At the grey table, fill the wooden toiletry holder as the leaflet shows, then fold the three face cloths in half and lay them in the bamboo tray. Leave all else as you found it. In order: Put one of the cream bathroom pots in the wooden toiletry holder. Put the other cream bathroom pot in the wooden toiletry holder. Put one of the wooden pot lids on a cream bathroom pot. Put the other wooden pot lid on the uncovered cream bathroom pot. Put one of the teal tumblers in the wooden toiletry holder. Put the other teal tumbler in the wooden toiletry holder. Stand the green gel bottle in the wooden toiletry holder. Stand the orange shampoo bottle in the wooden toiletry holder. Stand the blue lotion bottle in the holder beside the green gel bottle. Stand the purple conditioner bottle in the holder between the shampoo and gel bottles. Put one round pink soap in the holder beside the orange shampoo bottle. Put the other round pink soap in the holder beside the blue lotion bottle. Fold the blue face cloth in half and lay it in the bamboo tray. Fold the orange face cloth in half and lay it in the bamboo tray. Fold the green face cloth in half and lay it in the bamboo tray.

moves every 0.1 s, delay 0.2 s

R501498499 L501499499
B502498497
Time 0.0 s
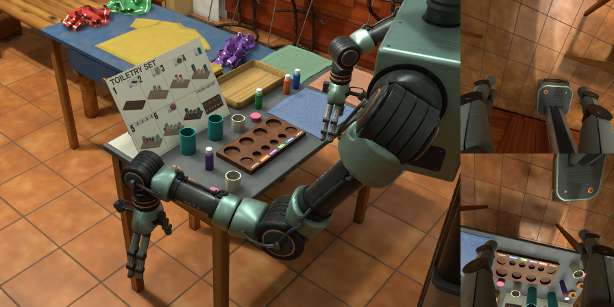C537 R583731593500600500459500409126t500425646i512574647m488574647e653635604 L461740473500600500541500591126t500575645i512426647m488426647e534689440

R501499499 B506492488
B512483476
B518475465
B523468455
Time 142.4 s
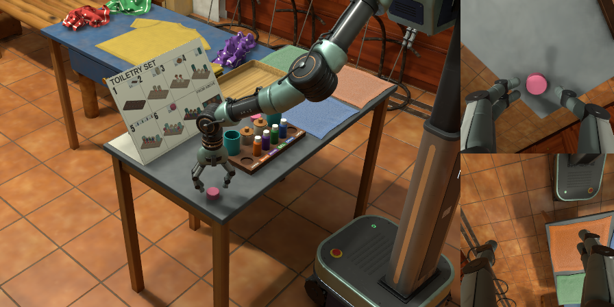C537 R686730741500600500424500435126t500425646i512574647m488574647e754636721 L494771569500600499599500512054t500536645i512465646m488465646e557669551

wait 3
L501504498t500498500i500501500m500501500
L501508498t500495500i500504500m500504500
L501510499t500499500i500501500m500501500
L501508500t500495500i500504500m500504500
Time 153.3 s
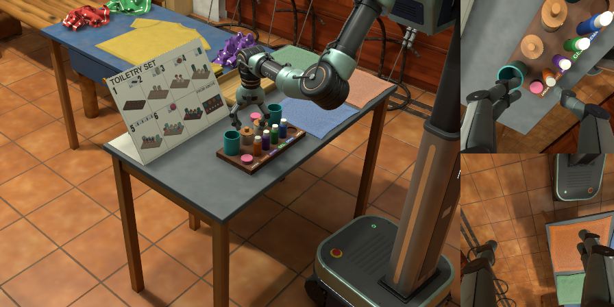C537 R686730741500600500424500435126t500425646i512574647m488574647e754636721 L522748620500600500598500479052t500535645i512466647m488466646e566678554

L504500524500518500500
L503500524500518500500
L504499524500518500500
L504499524500518500500
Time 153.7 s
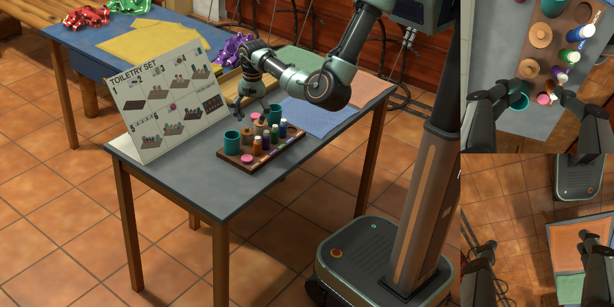C537 R686731741500600500424500435126t500425646i512574647m488574647e754636721 L523748632500600500587500451052t500535645i512466647m488466646e570687567

L504499524500518500500
L504499524500518500500
L504500524500519500500
L503500524500519500500
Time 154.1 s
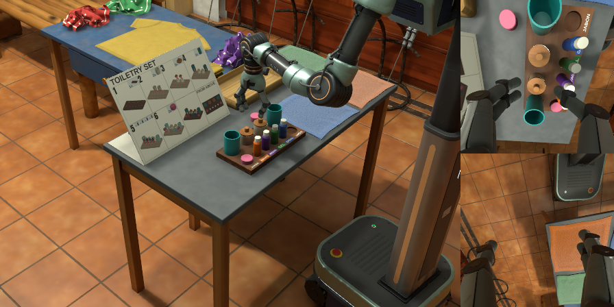C537 R686731742500600500424500435126t500425646i512574647m488574647e754636721 L525748641501600500573499431052t500535645i512466647m488466646e574693579

L503499524500518500500
L504499524501518500500
L504499524501518500500
L503499524500518500500
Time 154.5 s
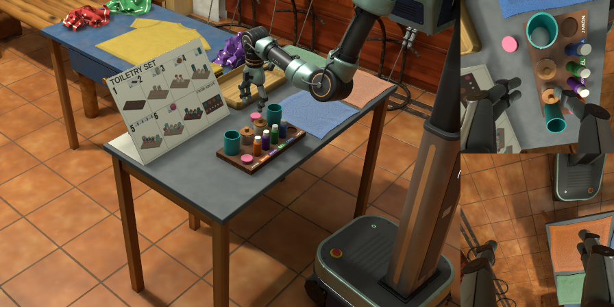C537 R686731742500600500424500435126t500425646i512574647m488574647e754636721 L526748652501600500551499414052t500535645i512466647m488466646e577695592

L503499523500518500500
L504499522500517500500
L504500522500517501500
L503500522501517501500
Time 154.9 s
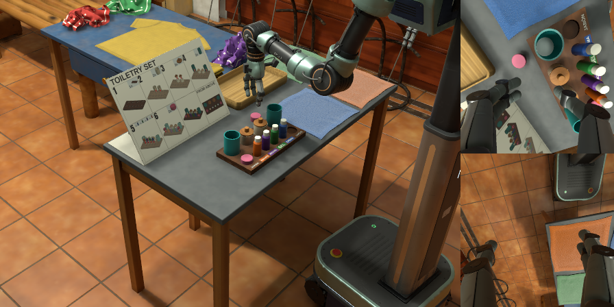C537 R686731742500600500424500435126t500425646i512574647m488574647e754636721 L527748663501600499526499404052t500535645i512466647m488466646e579696603

L503501521501516500500
L502506518500512500500
L502512514500508500500
L502516508
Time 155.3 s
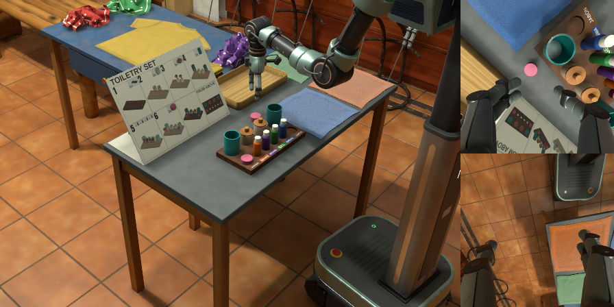C537 R686731742500600500424500435126t500425646i512574647m488574647e754636721 L528750672500600499504499400052t500535645i512466647m488466646e581695612

L500517503
L500518499
L500518498
L500517498
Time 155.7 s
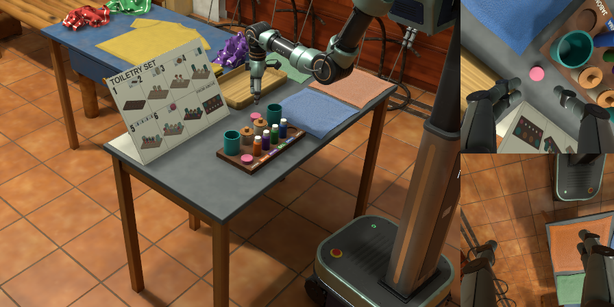C537 R686731742500600500424500435126t500425646i512574647m488574647e754636721 L529757675500600499501499400052t500535645i512466647m488466646e581694615

L500516499
L500514499
L500513499
L500512499
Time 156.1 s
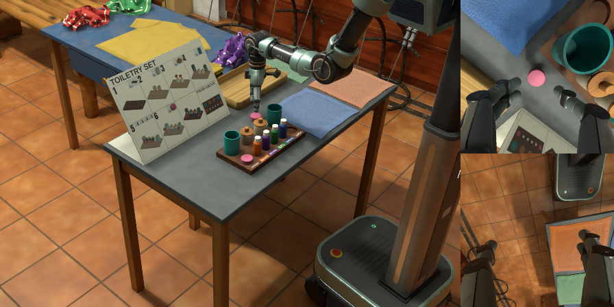C537 R686731742500600500424500435126t500425646i512574647m488574647e754636721 L529765674500600499501499400052t500535645i512466647m488466646e581694615

L500511499
L500510499
L500509499
hold
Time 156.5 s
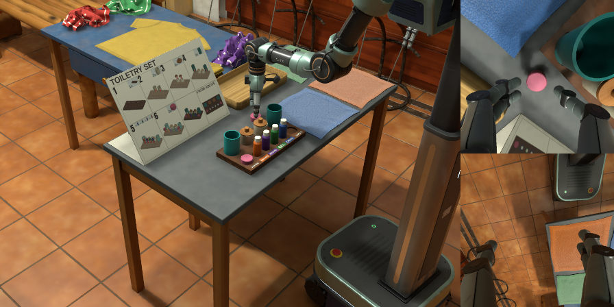C537 R686731742500600500424500435126t500425646i512574647m488574647e754636721 L529770674500600499501499400052t500535645i512466647m488466646e580694616

L501501499
hold
hold
hold
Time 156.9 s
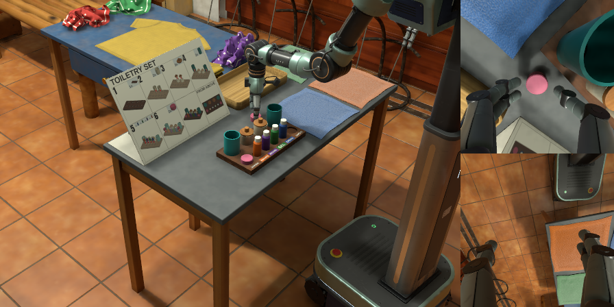C537 R686731742500600500424500435126t500425646i512574647m488574647e754636721 L529771675500600500501500400052t500535645i512466647m488466646e580693617

L500504498t500499500i500501500m500501500
L500509498t500495500i500504500m500504500
L500510498t500499500i500501500m500501500
L500508499t500495500i500504500m500504500
Lt500501500i500499500m500499500
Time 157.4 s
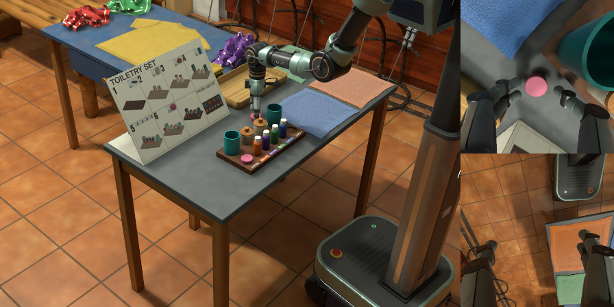C537 R686731742500600500424500435126t500425646i512574647m488574647e754636721 L529774674500600500501500400048t500533645i512468647m488468646e580693617

hold
L500499499i500499500m500499500
hold
Lt500496500i500504500m500504500
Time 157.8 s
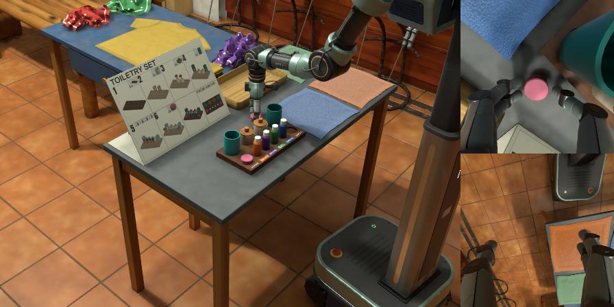C537 R686731742500600500424500435126t500425646i512574647m488574647e754636721 L529776674500600500501500400048t500533645i512468647m488468646e579693618

Lt500489500i500512500m500512500
Lt500488500i500512500
Lt500495500i500504500m500504500
Lt500497499i500502499m500501499
Lt500494498i500504498m500504499
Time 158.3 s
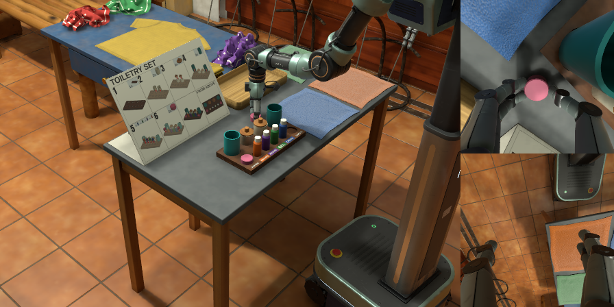C537 R686731742500600500424500435126t500425646i512574647m488574647e754636721 L529776674500600500501500400032t500525646i512476647m488476647e579693618

Lt500493498i500506498
Lt500493498i500507499m500506499
Lt500493498
hold
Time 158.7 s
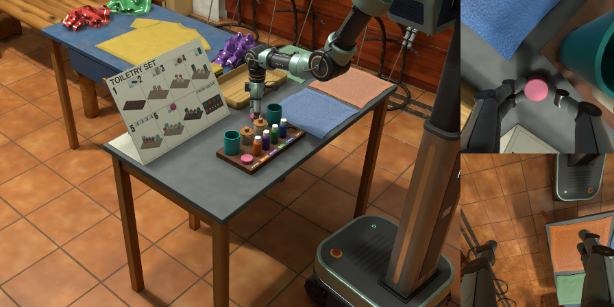C537 R686731742500600500424500435126t500425646i512574647m488574647e754636721 L529776674500600500501500400031t500525645i512477647m488477647e579693618

Li500506498
L500498499
L500494499
L500489498
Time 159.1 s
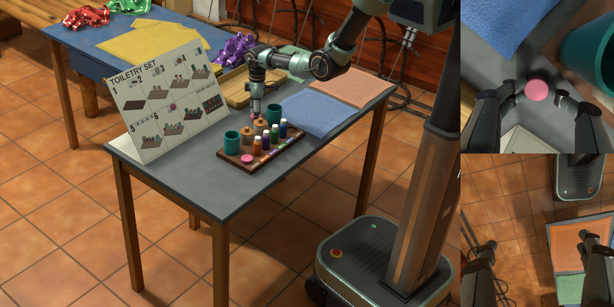C537 R686731742500600500424500435126t500425646i512574647m488574647e754636721 L529776674500600500501500400031t500525645i512477647m488477646e579693618

L500485498
L500483499
L500480499
L500479499
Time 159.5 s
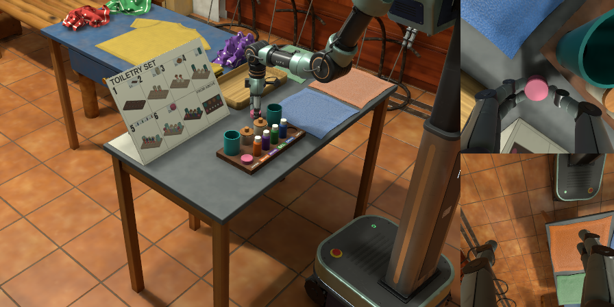C537 R686731742500600500424500435126t500425646i512574647m488574647e754636721 L529770674500600500501500400031t500525645i512477646m488477646e580694616

L500477499
L500475499
L501474498
L504474496
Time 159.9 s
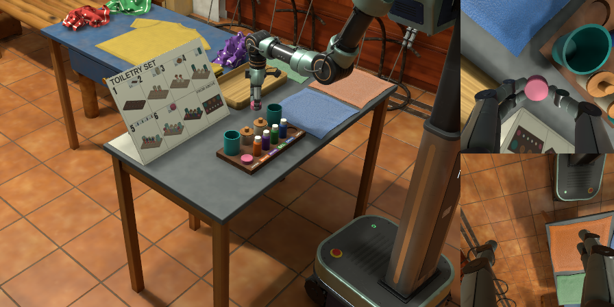C537 R686731742500600500424500435126t500425646i512574647m488574647e754636721 L529759674500600500501500400031t500525645i512477646m488477646e581694615

L510478490
L517485485
L522493481
L524497480
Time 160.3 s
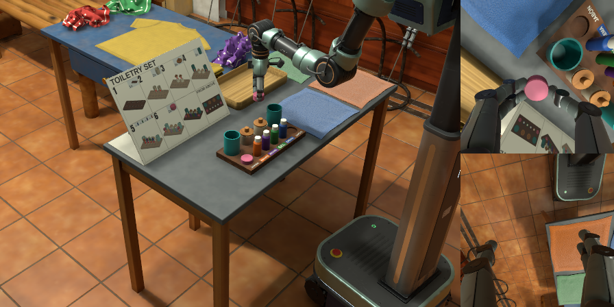C537 R686731742500600500424500435126t500425646i512574647m488574647e754636721 L534751670500600500501500400031t500525645i512477646m488477646e585696610

L524499480
L524500480
L524500480
L524500480
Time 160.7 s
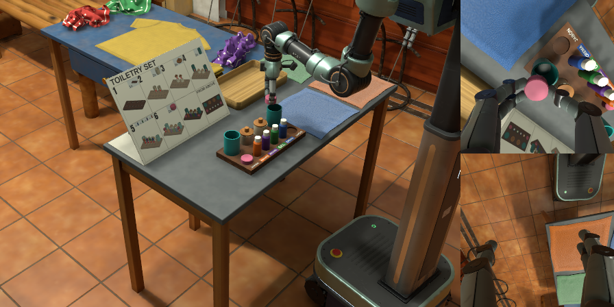C537 R686731741500600500424500435126t500425646i512574647m488574647e754636721 L544750663500600500501500400031t500525645i512477646m488477646e595699602

L524500480
L523500480
L521504482
L518510485
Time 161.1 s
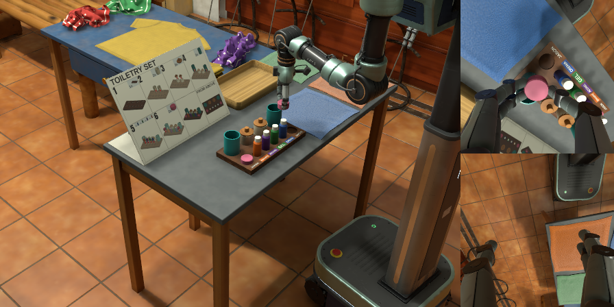C537 R686731742500600500424500435126t500425646i512574647m488574647e754636721 L554751654500600500501500400031t500525645i512477646m488477646e606699594

L511517490
L504521495
L501523498
L499522499
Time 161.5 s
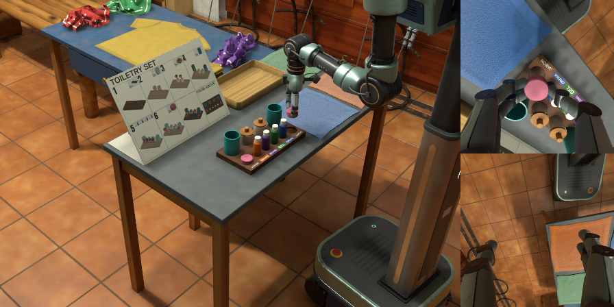C537 R687731742500600500424500435126t500425646i512574647m488574647e754636721 L559757650500600500501500400031t500525645i512477646m488477646e611699591

L499519499
L500516499501500500500
L500514498
L500512498
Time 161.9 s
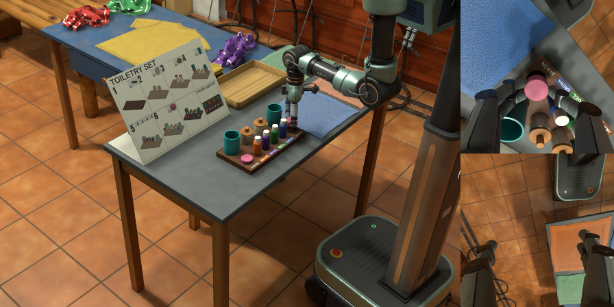C537 R686731742500600500424500435126t500425646i512574647m488574647e754636721 L559766651500600500501500400031t500525645i512477646m488477646e610699591

L500507499
hold
hold
hold
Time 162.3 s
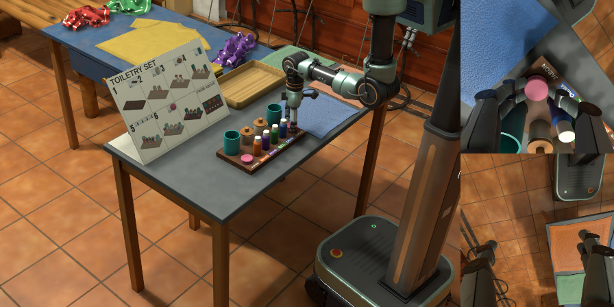C537 R686731742500600500424500435126t500425646i512574647m488574647e754636721 L559770650500600500501500400031t500525645i512477646m488477646e610699591

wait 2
L500500499
L500501499
L500502499
L500502499
L500502499
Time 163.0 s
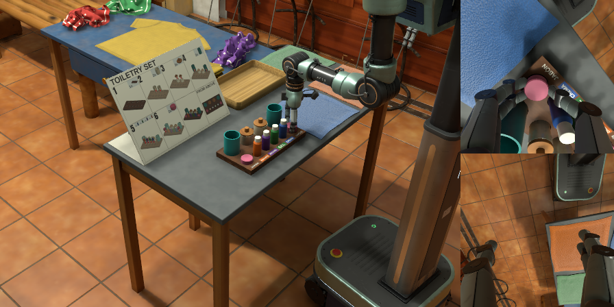C537 R686731742500600500424500435126t500425646i512574647m488574647e754636721 L559770650500600500501500400031t500525645i512477646m488477646e610699591

hold
L500501498
L500502498
L500502498
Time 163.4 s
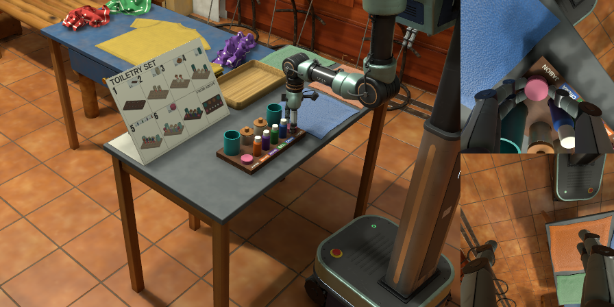C537 R686731742500600500424500435126t500425646i512574647m488574647e754636721 L559771651500600500501500400031t500525645i512477646m488477646e610699591

L500501499
hold
hold
Lt500496499i500503499m500503499
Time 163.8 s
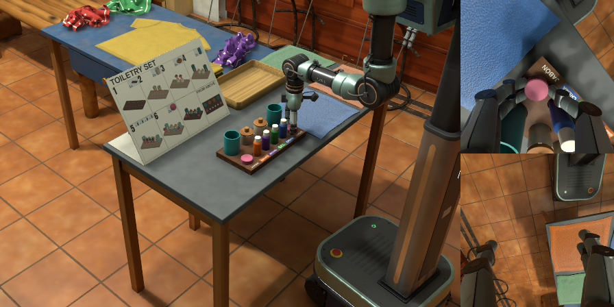C537 R687731742500600500424500435126t500425646i512574647m488574647e754636721 L559772650500600500501500400033t500526645i512476647m488476647e610699591

Lt500499500i500500501m500500501
Lt500502500i500498500m500498500
Lt500503500i500497500m500497500
Lt500504500i500496500m500496500
Lt500505500i500494500m500493500
Li500493500m500492500
Li500493500m500493500
Lm500495500
hold
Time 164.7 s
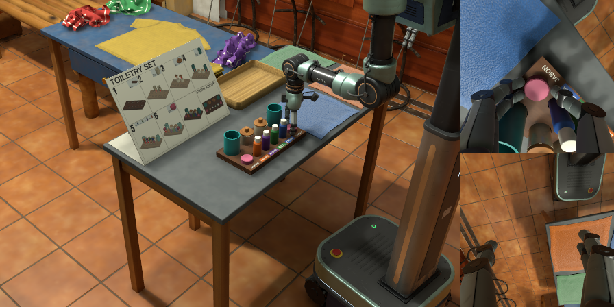C537 R687731742500600500424500435126t500425646i512574647m488574647e754636721 L559772650500600500501500400044t500531645i512470647m488470646e610699591

Li500498500
Li500499500
hold
Lm500500501
Li500501500m500501500
hold
L500499499i500502500m500501500
L500494499m500501500
L500487499m500501500
L500480498i500501500m500501500
